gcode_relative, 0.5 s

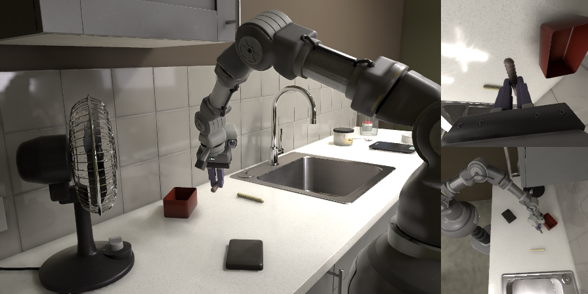R 654 -175 1010, 18 -33 -93, 90 44 2, 14. Camera -33 657 1365, 61 -76 -22, -78 -62 -2

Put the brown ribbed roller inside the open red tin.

G91 G1 X72.6 Y45.5 Z-4.6 A0.4 B-0.6 C6.9 S12.0
